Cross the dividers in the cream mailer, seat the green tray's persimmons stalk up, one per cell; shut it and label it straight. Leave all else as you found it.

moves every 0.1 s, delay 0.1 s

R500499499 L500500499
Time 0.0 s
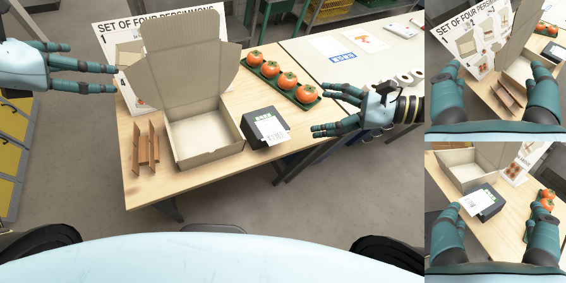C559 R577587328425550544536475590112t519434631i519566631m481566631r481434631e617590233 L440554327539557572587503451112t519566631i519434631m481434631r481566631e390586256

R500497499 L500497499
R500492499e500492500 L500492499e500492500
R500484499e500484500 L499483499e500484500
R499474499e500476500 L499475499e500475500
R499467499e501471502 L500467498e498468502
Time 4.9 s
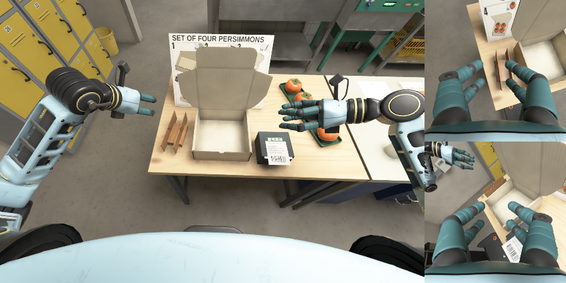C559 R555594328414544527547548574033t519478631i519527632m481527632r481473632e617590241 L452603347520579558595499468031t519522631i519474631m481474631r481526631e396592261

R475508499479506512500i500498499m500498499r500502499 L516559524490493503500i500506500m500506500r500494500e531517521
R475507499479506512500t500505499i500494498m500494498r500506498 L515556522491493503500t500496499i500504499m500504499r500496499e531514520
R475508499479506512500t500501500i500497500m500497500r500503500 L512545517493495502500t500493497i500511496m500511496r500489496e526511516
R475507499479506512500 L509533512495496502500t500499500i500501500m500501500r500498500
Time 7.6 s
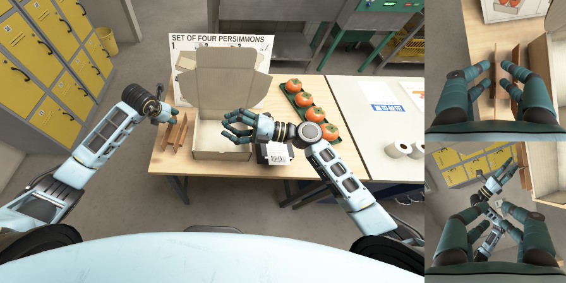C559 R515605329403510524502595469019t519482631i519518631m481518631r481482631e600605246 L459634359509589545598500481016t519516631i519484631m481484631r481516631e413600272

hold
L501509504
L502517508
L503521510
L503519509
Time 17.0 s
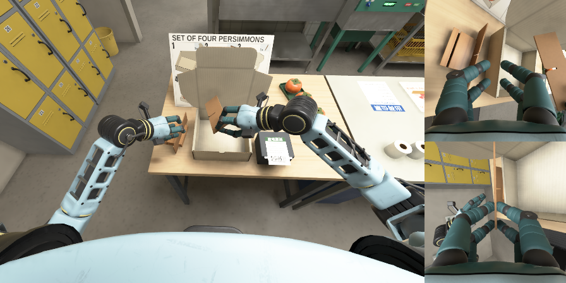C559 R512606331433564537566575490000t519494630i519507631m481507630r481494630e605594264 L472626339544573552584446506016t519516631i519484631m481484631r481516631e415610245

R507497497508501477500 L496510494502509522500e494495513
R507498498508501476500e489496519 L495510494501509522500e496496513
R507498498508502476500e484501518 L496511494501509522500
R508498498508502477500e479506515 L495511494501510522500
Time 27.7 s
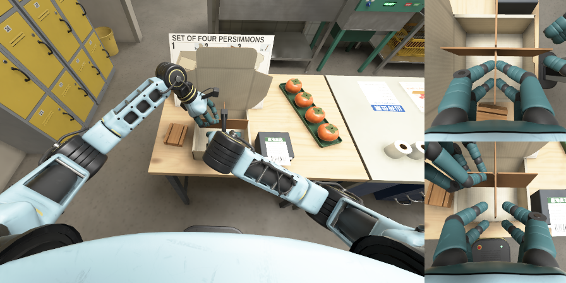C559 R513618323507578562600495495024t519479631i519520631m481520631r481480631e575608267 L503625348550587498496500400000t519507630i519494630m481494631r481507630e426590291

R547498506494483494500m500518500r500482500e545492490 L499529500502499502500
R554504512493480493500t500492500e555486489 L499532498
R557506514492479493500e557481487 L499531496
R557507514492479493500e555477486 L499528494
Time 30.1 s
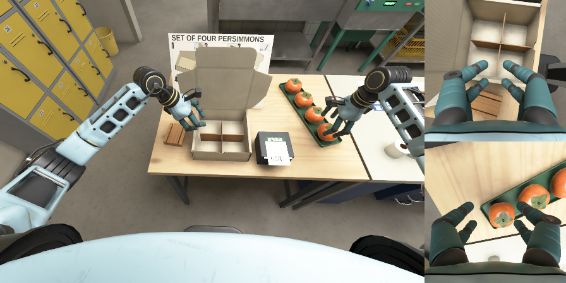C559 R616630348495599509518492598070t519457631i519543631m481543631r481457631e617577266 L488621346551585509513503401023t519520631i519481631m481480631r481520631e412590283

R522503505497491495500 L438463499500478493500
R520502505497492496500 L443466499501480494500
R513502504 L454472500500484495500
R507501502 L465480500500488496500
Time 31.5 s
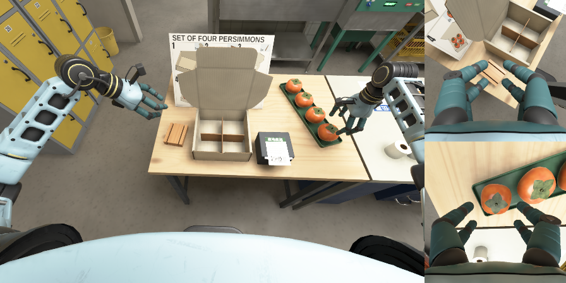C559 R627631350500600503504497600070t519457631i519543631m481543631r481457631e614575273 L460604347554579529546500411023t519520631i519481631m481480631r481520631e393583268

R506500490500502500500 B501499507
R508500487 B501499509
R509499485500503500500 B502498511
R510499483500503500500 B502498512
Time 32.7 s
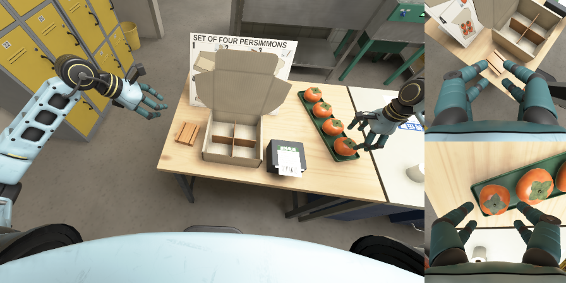C559 R639632332501600504516496599070t519457631i519543631m481543631r481457631e625571254 L460604347554579529546500411023t519520631i519481631m481480631r481520631e392583268

R517499465500506500500 B504496523
R517499465499506501500 B504496524
R518499463499506501500 B504496525
R517498462499506501500 B504496525
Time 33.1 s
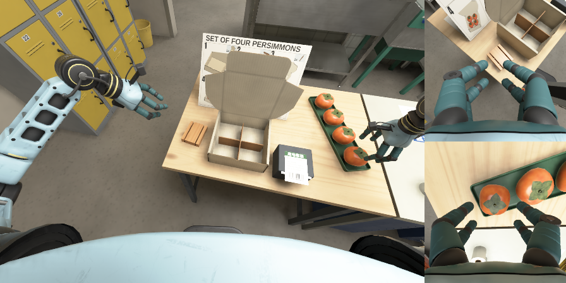C559 R645632321501600504523496597070t519457631i519543631m481543631r481457631e629563245 L460604347554579529546500411023t519520631i519481631m481480631r481520631e392583268

R515498461500506500500 B504496525
R514498461500506500500 B504496525
R513498460500507500500 B504496526
R513498460500507501500 B504496526
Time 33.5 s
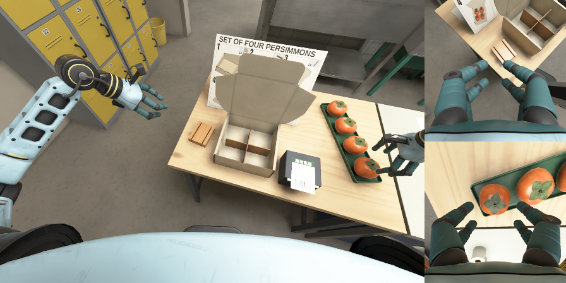C559 R649632310501600504528496596070t519457631i519543631m481543631r481457631e631548239 L460604347554579529546500411023t519520631i519481631m481480631r481520631e393583269

R513498459500507501500 B504497525
R513498460500507500500 B504497524
R512498460499507500500 B504496524
R511498461499507500500 B504496524
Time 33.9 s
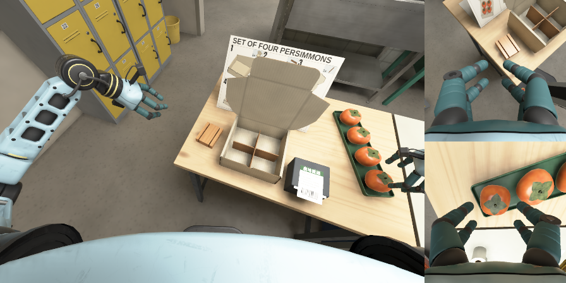C559 R653632297501600504536496593070t519457631i519543631m481543631r481457631e629532237 L460604347554579529546500411023t519520631i519481631m481480631r481520631e393583269

R510499462499506500500 B504496523
R509499463500506500500 B504497522
R507499465500505500500 B503497521
R507499466500505500500 B503497519
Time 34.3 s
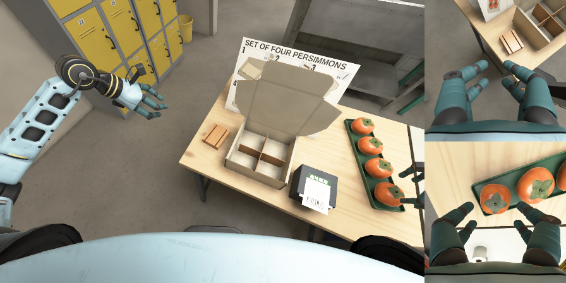C559 R657632285502600504543496590070t519457631i519543631m481543631r481457631e627525234 L460604347554579529546500411023t519520631i519481631m481480631r481520631e393583269

R505499468499505500500 B503497518
R505499470499505500500 B503497517
R504500473499505500500 B503498516
R503499476500504500500 B502498514
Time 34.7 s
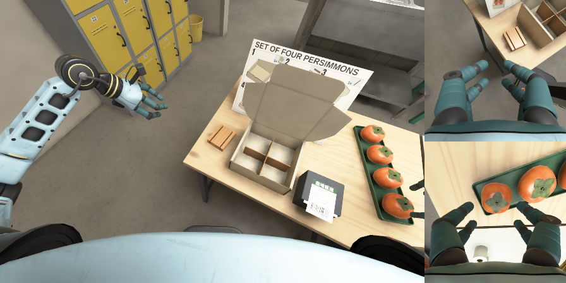C559 R659631275502600503548496588070t519457631i519543631m481543631r481457631e626521231 L460604347554579529546500411023t519520631i519481631m481480631r481520631e393583269

R502499478500503500500 B502498513
R502498480500503500500 B502498511
R502499482 B502498510
R501500486500502500500 B501499508
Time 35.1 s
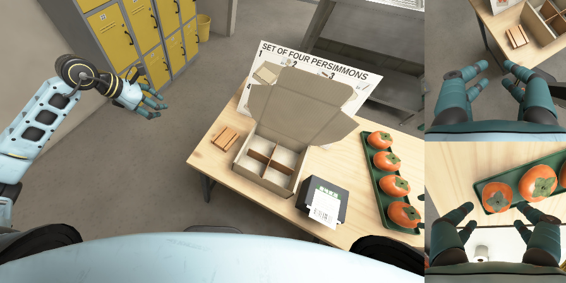C559 R660631268502600503551496586070t519457631i519543631m481543631r481457631e625519229 L460604347554579529546500411023t519520631i519481631m481480631r481520631e393583269

R501500489500502500500 B501499506
R500499492 B500500503
R500499495 B500500502
hold
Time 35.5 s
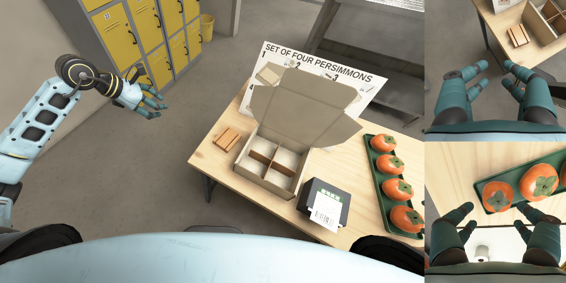C559 R660632265502600503553496585070t519457631i519543631m481543631r481457631e624518228 L460604347554579529546500411023t519520631i519481631m481480631r481520631e393583268

R499499498
hold
hold
hold
hold
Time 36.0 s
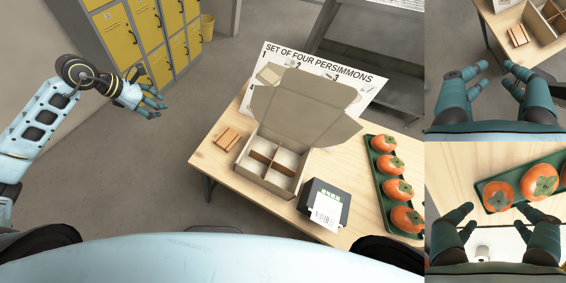C559 R660632265502600503553496585070t519457631i519543631m481543631r481457631e624518228 L460604347554579529546500411023t519520631i519481631m481480631r481520631e393583268

L499501499
Re498502499 L499505499e500505500
R499498499e497503497 L499509499e500509500
Re495505496 L499513499e500514501
Re494507495 L499516499e500517501
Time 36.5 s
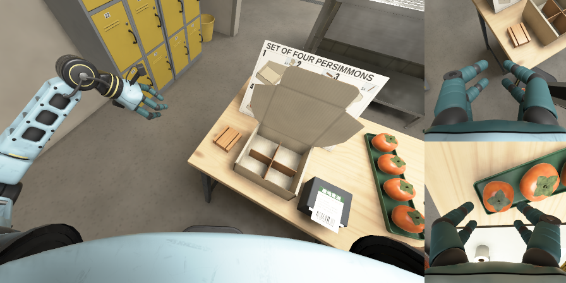C559 R660629265502600503553496585070t519457631i519543631m481543631r481457631e623517227 L460604347554579529546500411023t519520631i519481631m481480631r481520631e393583268

Re492509495 L499519499e500521501
Re492511494 L499522499e500524500
Re491512493 L499525499e500526500
R500499500e490513492 L499526499e500527500
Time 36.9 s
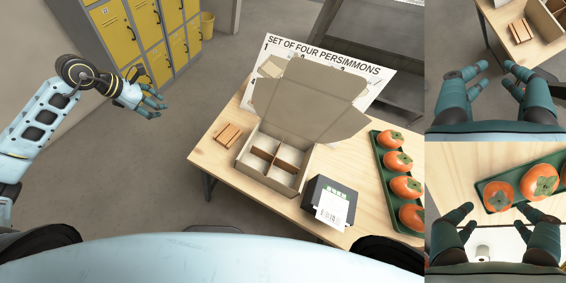C559 R660622265502600503553496585070t519457631i519543631m481543631r481457631e620513225 L460604347554579529546500411023t519520631i519481631m481480631r481520631e393583268

Re490515492 L499527499e500528500
Re490515493 L499527499e500528501
Re490515493 L500526499e500527501
Re491515494 L500524499e500525501
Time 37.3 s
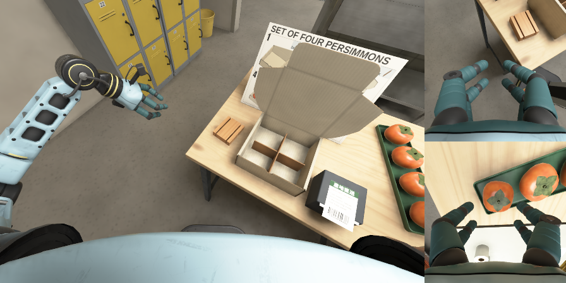C559 R660614265502600503553496585070t519457631i519543631m481543631r481457631e618508223 L460604347554579529546500411023t519520631i519481631m481480631r481520631e393582268

Re492514494 L499522499e500523500
Re493513495 L499519499e500520500
R499500499e494511496 L499516499e500517500
R499501499e496508498 L500512499e500513500
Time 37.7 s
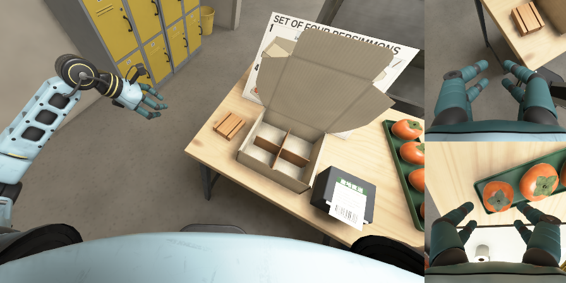C559 R660606265502600503553496585070t519457631i519543631m481543631r481457631e615505221 L460604347554579529546500411023t519520631i519481631m481480631r481520631e393582269

Re498505499 L499508499e500508500
hold
R500500499 L499501499
hold
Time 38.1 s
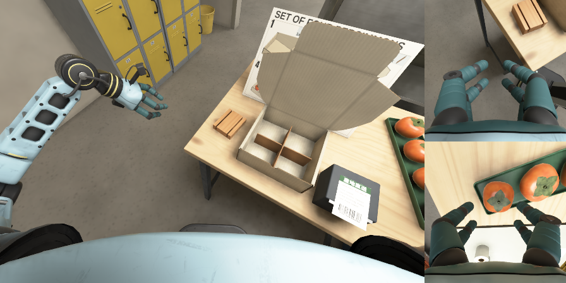C559 R660604265502600503553496585070t519457631i519543631m481543631r481457631e614505220 L460604347554579529546500411023t519520631i519481631m481480631r481520631e393583269

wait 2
R498512504
R497524508500499500500
R497532509
R499532507
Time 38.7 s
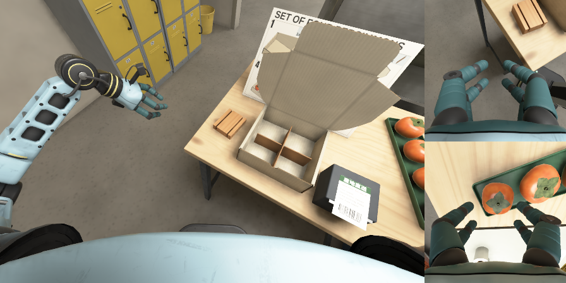C559 R660609267502600503552497585070t519457631i519543631m481543631r481457631e617508223 L460604347554579529546500411023t519520631i519481631m481480631r481520631e393583269

R499529503 L500500499
R499526501
R499518500
hold
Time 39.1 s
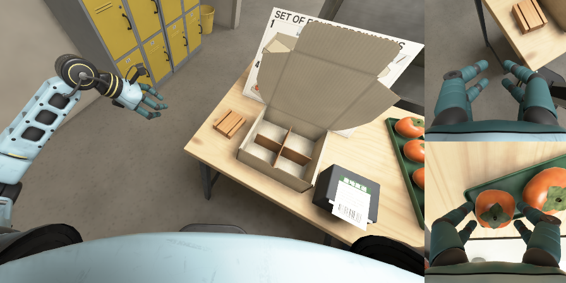C559 R660618268501600503552497585070t519457631i519543631m481543631r481457631e620512225 L460604347554579529546500411023t519520631i519481631m481480631r481520631e393583268

hold
Rt500506500i500494500m500494500r500506500
Rt500512500i500487500m500488500r500512500
Rt500508500m500488500r500512500
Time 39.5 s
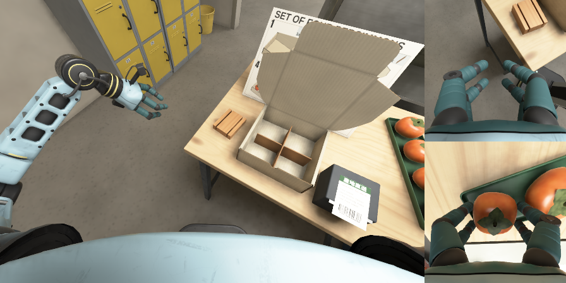C559 R660620268502600503552497585065t519459631i519541631m481540631r481459631e621513226 L460604347554579529546500411023t519520631i519481631m481480631r481520631e393583268

Rt500501500i500499500m500499500r500501500
Rt500503500i500494500m500494500r500505500
Rt500507499i500489499m500489499r500511499
R499498499t500508499i500487499m500487499r500513499
R499495499
R499489499
R500478499
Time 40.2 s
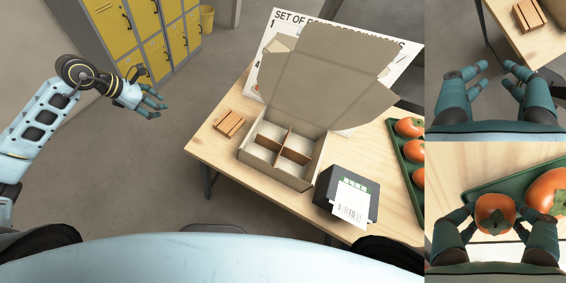C559 R660620268502600503552497585057t519463631i519537631m481537631r481463631e620512226 L460604347554579529546500411023t519520631i519481631m481480631r481520631e393583268

R499467499e488484494
R495452501e482478489
R488444504e479480480
R472450512501500500500e481487473
